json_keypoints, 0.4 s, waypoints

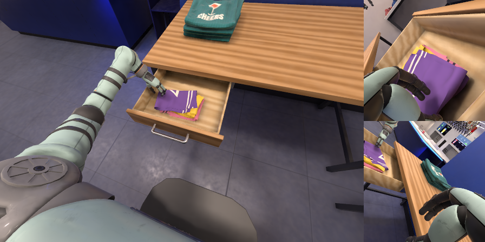R 484 -342 970, 16 17 -97, 67 71 24, 38, tips 13 14 105, 18 65 105, 3 65 105. L 549 329 754, 3 -2 -100, 6 100 -2, 34, tips 12 -16 104, 18 -63 105, 4 -63 105. Base. Head 20 48. Camera 190 27 1247, 43 23 -87, 33 -94 -8
{"right": {"points": [464.7, -362.2, 1087.0, 464.8, -362.4, 963.5, 503.8, -321.2, 977.2], "thumb": [12.6, 14.0, 104.6], "index": [17.7, 65.0, 105.3], "middle": [3.2, 64.9, 105.3]}, "left": {"points": [544.9, 331.5, 873.7, 550.5, 355.9, 753.2, 547.3, 301.6, 754.4], "thumb": [12.4, -15.8, 104.5], "index": [17.9, -62.7, 105.4], "middle": [3.6, -62.9, 105.5]}, "base": [0.0, 0.0, 0.000], "head": [0.350, 0.837]}

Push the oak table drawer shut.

{"right": {"points": [464.6, -362.2, 1087.1, 464.8, -362.3, 963.6, 503.5, -321.3, 977.3], "thumb": [12.5, 14.0, 104.6], "index": [17.7, 65.2, 105.3], "middle": [3.2, 65.1, 105.2]}, "left": {"points": [513.9, 340.1, 999.8, 515.0, 358.8, 878.2, 525.0, 305.4, 882.3], "thumb": [12.4, -14.9, 104.5], "index": [17.9, -63.6, 105.4], "middle": [3.6, -63.8, 105.5]}}
